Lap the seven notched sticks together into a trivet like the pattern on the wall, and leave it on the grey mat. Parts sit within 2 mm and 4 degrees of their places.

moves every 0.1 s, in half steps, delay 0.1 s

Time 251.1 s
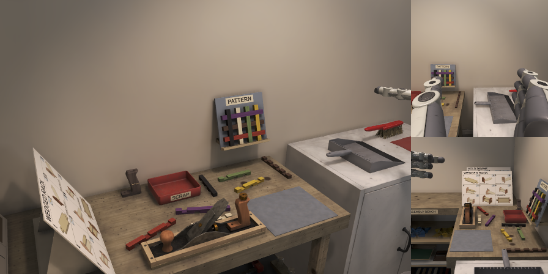C524 R658587539464507593593502536152t500408676i530590678m500590678r470590678e649543390

hold
B501500504
B504500514
B509500527
R497500501 B513500540
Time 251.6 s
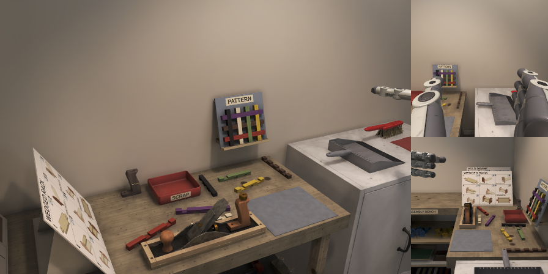C524 R653587540462507592592501538152t500408676i530590678m500590678r470590678e649543391

B516501551
R497500501 B518501560
R497500501 B520501566
B522501571
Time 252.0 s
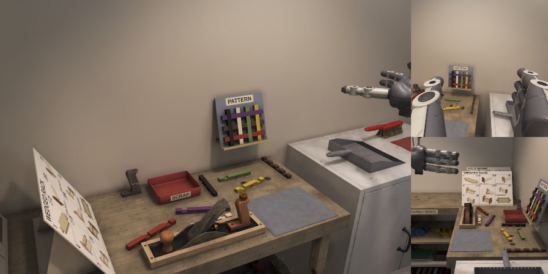C524 R626587544447507585585502553152t500408676i530590678m500590678r470590678e647543396

R498500499 B523502574
B523502573
B522501568
B520501562
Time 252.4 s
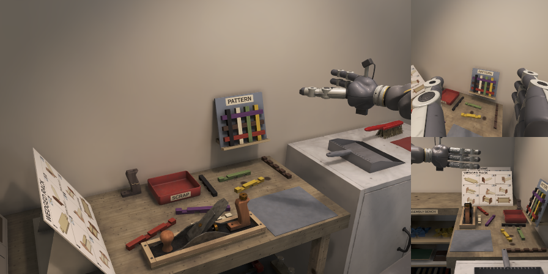C524 R589587543429507570571501571152t500408676i530590678m500590678r470590678e644543402

B517501556
B514501546
R503500499 B511501534
R504500502 B507500521
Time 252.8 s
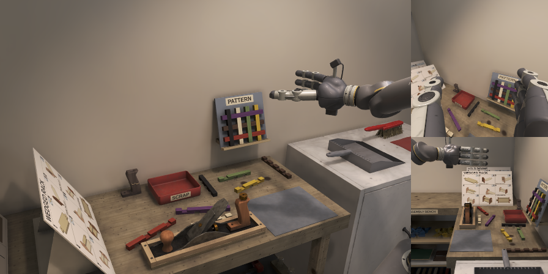C524 R564587536419507558558501581152t500408676i530590678m500590678r470590678e640543407

B503500508
R504498500
hold
R500500500
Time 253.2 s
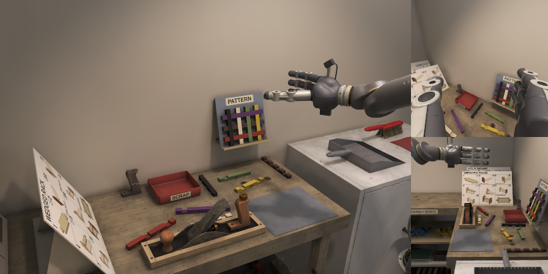C524 R561587535418507556556502583152t500408676i530590678m500590678r470590678e639543408

hold
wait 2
Ri500502499r500502499
Ri500511495r500511495
Ri500517491r500517491
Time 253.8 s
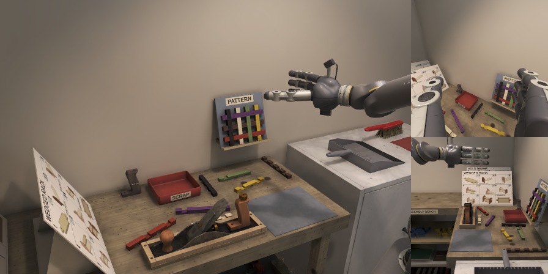C524 R561587535418507556556501583152t500408676i530591678m500590678r470591678e639543408

Ri500523487r500523487
Ri500521487r500521487
Ri500517487r500517487
hold
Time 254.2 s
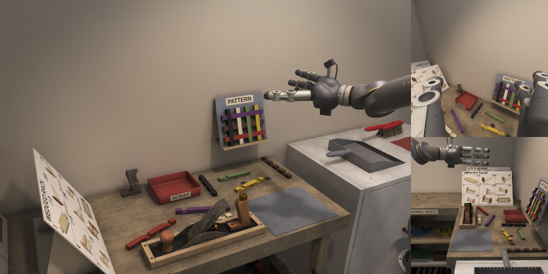C524 R561587535418507556556502583152t500407676i530618663m500590678r470618663e639543408

hold
hold
R503498512499502497500t500508500m500492500
R507502528496506494500t500512500m500488500
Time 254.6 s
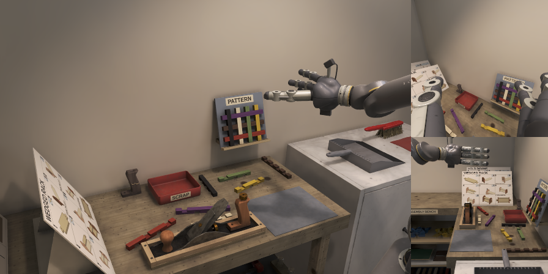C524 R561587536418507556557501582152t500408676i530624657m500590678r470624657e639543408

R510532540494510489500t500511500m500489500
R512562550493510486500t500509499m500490499
R513578557491512487500t500507499m500489499
R514584559489514486500t500507500m500489500
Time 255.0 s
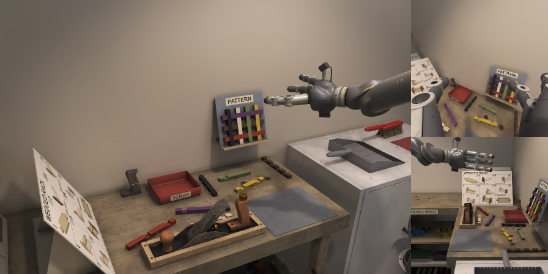C524 R563596545423517561562500578129t500422676i530624657m500574678r470624657e637542414

R513584557490514484500t500507500m500488500
R513582559490514484500t500507500m500488500
R514582561489514486500t500508500m500488500
R514582561489514486500t500508499m500488500
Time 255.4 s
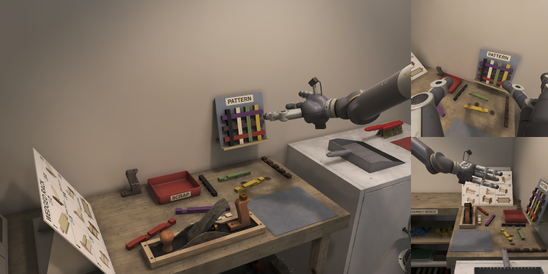C524 R567615559432530567570499572106t500430676i530624657m500559678r470624657e634542430

R514582561489514486500t500509499m500488500
R514580561486514487500t500509500m500488500
R515580562486514487500t500509500m500488500
R515580562486514487500t500510500m500488500
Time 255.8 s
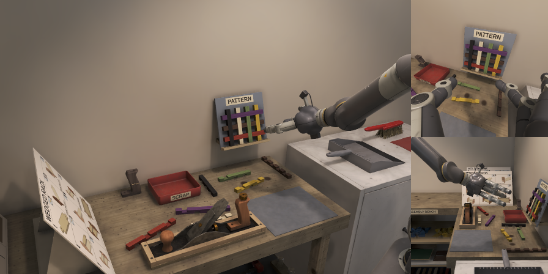C524 R570634573442543569576498565082t500439676i530624657m500544678r470624657e631544447

R513580563486516487500t500510500m500488500
R513580563486516487500t500510500m500488500
R515580564486514487500t500512500m500495500
R516578565485514489500t500512500m500495500e489540576
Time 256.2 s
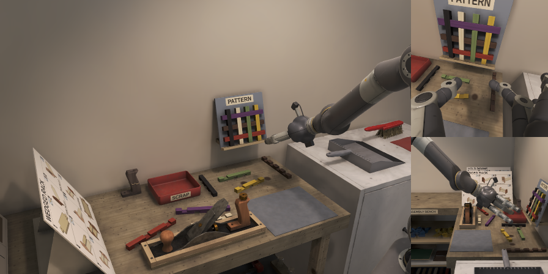C524 R573653587454556569582498556056t500451676i530624657m500530678r470624657e627550464

R516578567485516489500t500512500e497546578
R514578566485516489500t500512500e509552581
R513576563485514489500t500512500e531558585
R514570559486512491500t500505499i500499502m500491498r500499502e546562583
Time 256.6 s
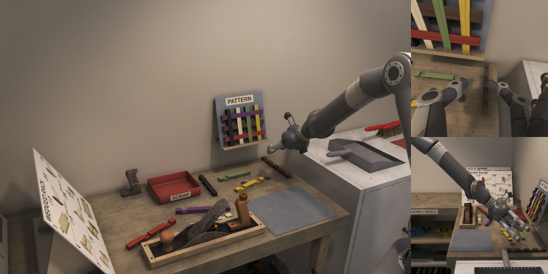C524 R577671601467568566588496548039t500464676i530624657m500527678r470624657e627561482

R513560548489510495500t500503500i500501500m500499500r500501500e535558567
R507552536493508497500t500504499i500500501m500496499r500500501e515550549
R503542523495504496500t500503500m500504501e497536531
R501532512497502497500e487520518
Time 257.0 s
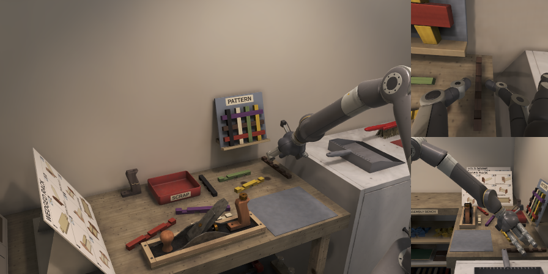C524 R579685611474574562591496542029t500470675i530624657m500523677r470624657e635574498

R502518505500502500500i500501499r500501499e488508508
hold
hold
hold
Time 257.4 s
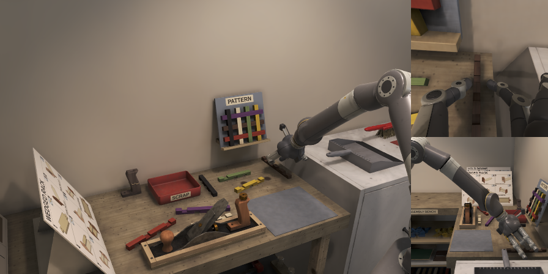C524 R580689612475575562591496541031t500471676i530625657m500526678r470625657e633577500

hold
R498500499
R498504499
R496508498
R496510498
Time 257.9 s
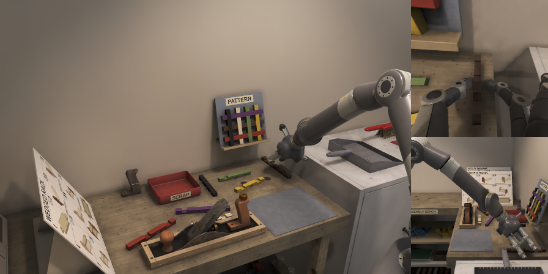C524 R579689612475575562591496541031t500471676i530625657m500526678r470625657e633577500

R498510499
R498510499
R498510499
R498510499
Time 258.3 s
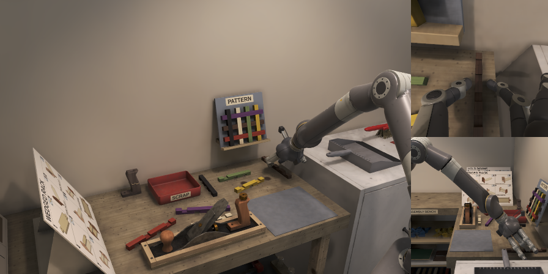C524 R579692612475575562591496541031t500471676i530625657m500526678r470625657e630577500

R498512499
R500512500
R500510500
R500510500
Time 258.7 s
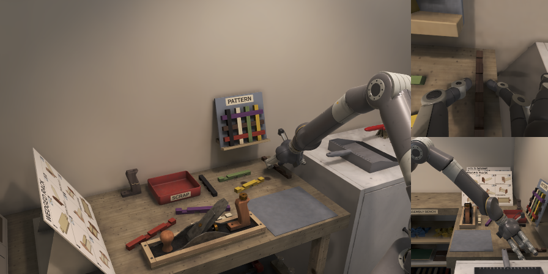C524 R578694612475575562591496541031t500472676i530625657m500526678r470625657e627578501

R500500500
hold
hold
hold
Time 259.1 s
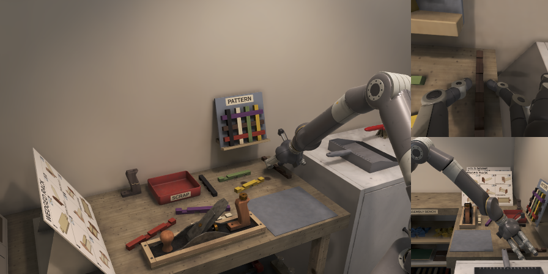C524 R578694612475575562591496541031t500472675i530625657m500526678r470625657e626578501

hold
Rt500500501
Rt500504501m500495500
hold
Rt500506500m500495500
Rt500506500m500495500
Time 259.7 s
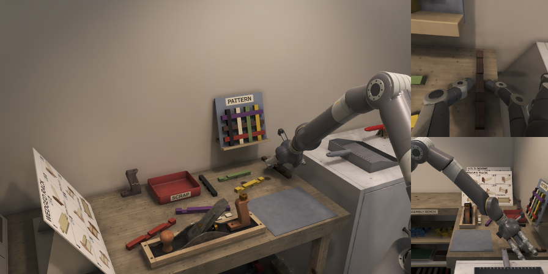C524 R578694612475575562591496541024t500474676i530625657m500522678r470625657e627578501

Rt500506500m500495500
Rt500506500m500495500
Rt500506500m500494500
Rt500505498i500499501m500493497r500499501
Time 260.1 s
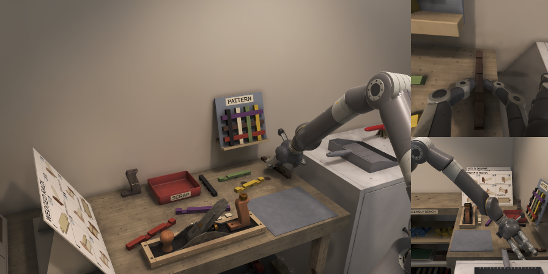C524 R578694612475575562591496541015t500480677i530625657m500518679r470625657e627578501

Rt500512494i500494505m500481491r500494505
Rt500519491i500493506m500471485r500493506
Rt500518492i500493506m500473487r500493506
Rt500512495i500492506m500482492r500492506
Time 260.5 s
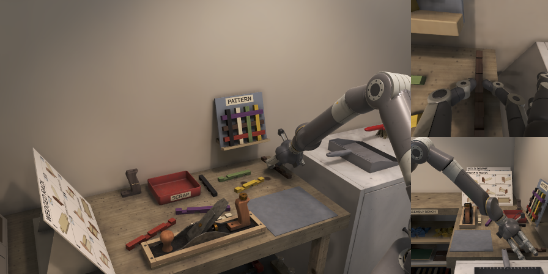C524 R578694612475575562591496541012t500481676i530619661m500516678r470619661e626578501

Rt500508497i500492506m500487495r500492506
Ri500492506r500492506
Ri500492505r500492505
Ri500492505r500492505
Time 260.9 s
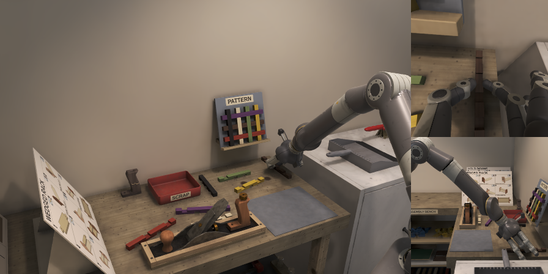C524 R578694612475575562591496541013t500481676i530610668m500517678r470610668e626578501

hold
Ri500509494r500509494
Ri500511492r500511492
Ri500511492r500511492
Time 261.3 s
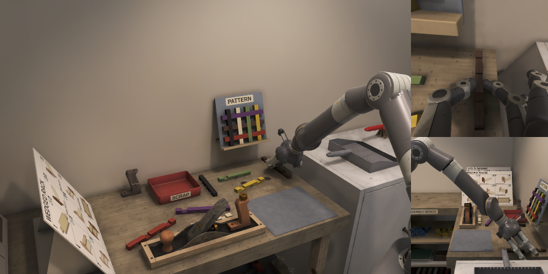C524 R578694612475575562591496541013t500481676i530609669m500517678r470609669e626578501

Ri500511492r500511492
Ri500511491r500511491
Ri500508493r500508493
hold
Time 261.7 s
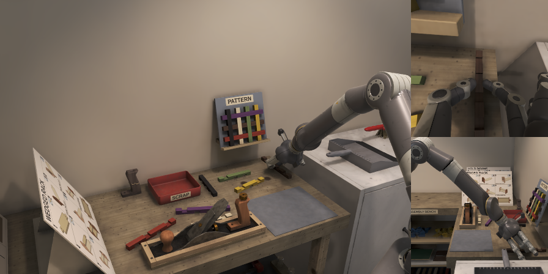C524 R578694612475575562591496541013t500481676i530623658m500517678r470623658e626578501

hold
hold
hold
R501480494500504500500
R500464485500510500500
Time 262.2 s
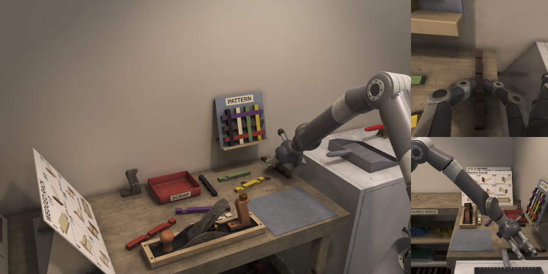C524 R578694612476575562591496541013t500481676i530626656m500517678r470626656e626578501

R497466472500516500500
R494484464498520499500e436470457
R493490462499524497500e436476457
R499490460501526498500e444478459
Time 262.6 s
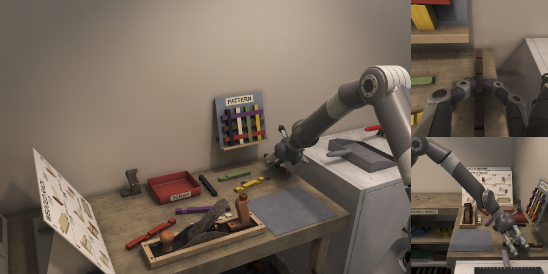C524 R578688606484575564596496528013t500481676i530626656m500517678r470626656e618571493

R496490447500532500500e456478458
R495496434498540499500e464480459
R496498423499546497500e462482458
R494500413501552498500
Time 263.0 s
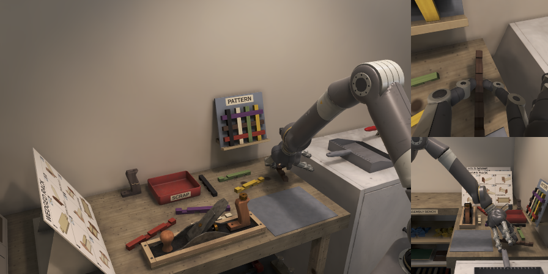C524 R578686593501575566600497502013t500481676i530626656m500517678r470626656e607566483

R492500408498556499500
R493502406498558499500
R494504407499558497500
R494506407499556497500
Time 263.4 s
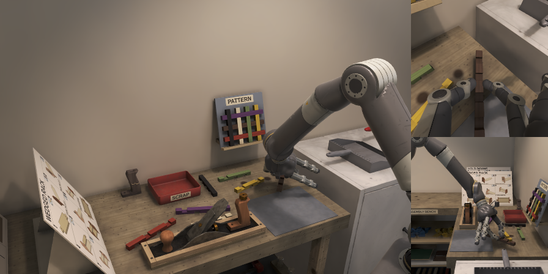C524 R577686573528575560592497461013t500481676i530626656m500517678r470626656e598564474

R494506409498558499500
R495506410496558498500
R495508412497554497500
R495506421497550497500
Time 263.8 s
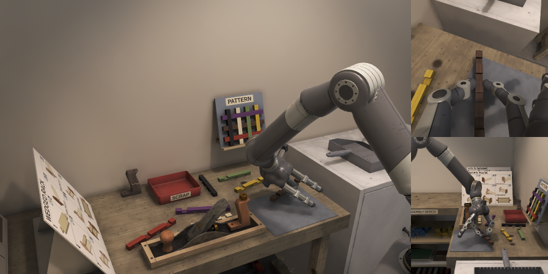C524 R576687553550575543567497426013t500481676i530626656m500517678r470626656e589566470

R496508432498544499500
R498518446498534499500e489518515
R500524462498524499500e500518529
R500528480497514501500e501516527
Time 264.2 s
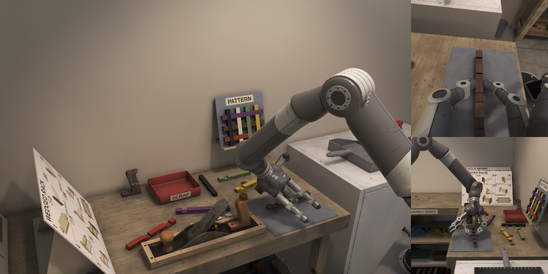C524 R576689539561575526543497410013t500481676i530626656m500517678r470626656e584569469

R500524491497506501500e498514519
R499512497498502499500
hold
hold
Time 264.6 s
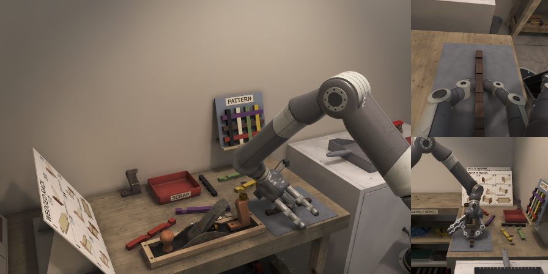C524 R576693537562575523538496408013t500481676i530626656m500517678r470626656e584572473

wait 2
Rt500505498m500492497
Rt500501500m500499500
Rt500499500m500501500
Rt500497500m500502500
Rt500496500m500503500
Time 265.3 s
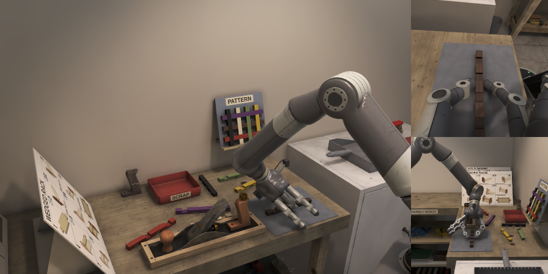C524 R576693537562575523538496408016t500479676i530626656m500519678r470626656e584572473

Rm500503500
hold
Rt500498500
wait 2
R500498500t500498500
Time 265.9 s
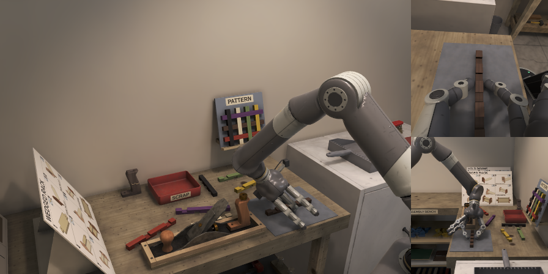C524 R576693537562575523538496408023t500476676i530626656m500522678r470626656e584572473

R500492500
R500484500t500500499
R501476498t500501500i500499501m500501500r500499501
R501472498
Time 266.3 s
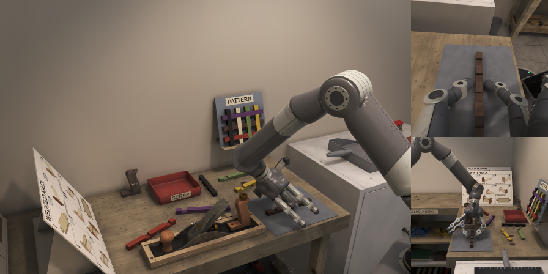C524 R576691537562575523538496408024t500475676i530626656m500522678r470626656e585571473

R500474500e518488499
R499480502e517492506
hold
R500498500
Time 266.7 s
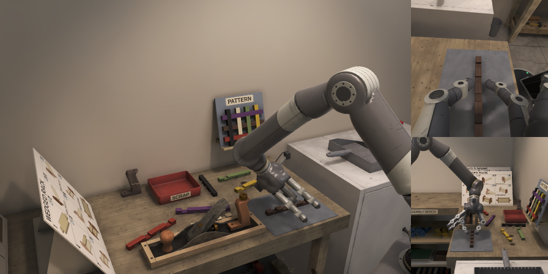C524 R576686537562575523538496408024t500475676i530625657m500522678r470625657e588568472

hold
hold
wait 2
R497482503500494500500t500494500m500506500
R492468507499486502500t500485500m500515500
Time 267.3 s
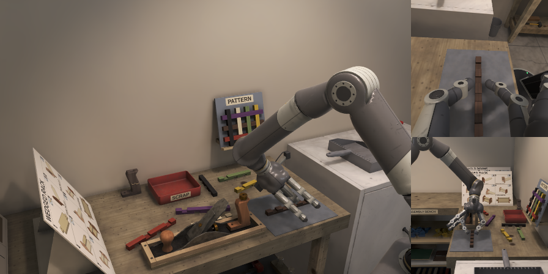C524 R576686537562575523538496408024t500476676i530625657m500522678r470625657e588568472

R484476517499472502500t500478500m500522500
R479494528499458502500t500474500m500525500
R474506532499450502500t500472500m500526500
R472506533499448502500t500471499m500527499
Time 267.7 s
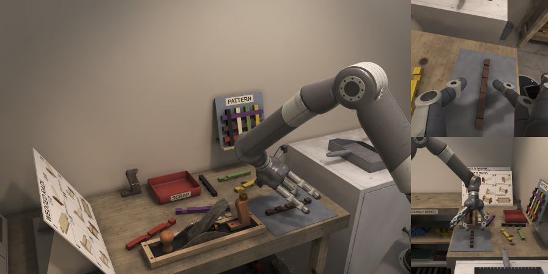C524 R572681541556576534557496418065t500456676i530625657m500544679r470625657e592564469

R472504533499446502500t500474499m500527499
R472504536498446504500t500471499m500527499
R474504537498446504500t500478500m500517500
R474504537497446503500t500486500m500512500
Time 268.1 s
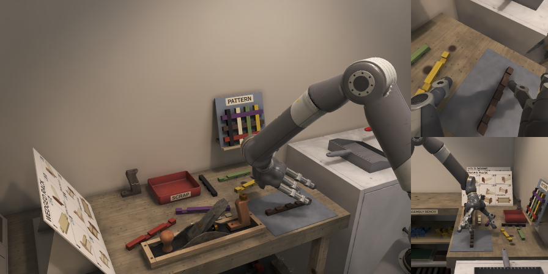C524 R566683549537577552585496447133t500423676i530625657m500579679r470625657e597561469

R472502536497446503500m500505500
R472502538498446504500t500496500
R473502538498446504500t500498500
R475500539497446503500
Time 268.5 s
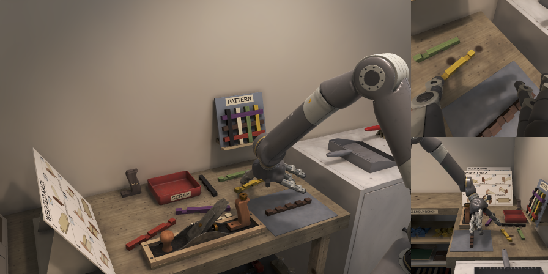C524 R559683557512578561599496486152t500408676i530625657m500591678r470625657e603559470

R475498539497446503500
R474498541497446503500
R476498537497450503500
R480496535498456504500
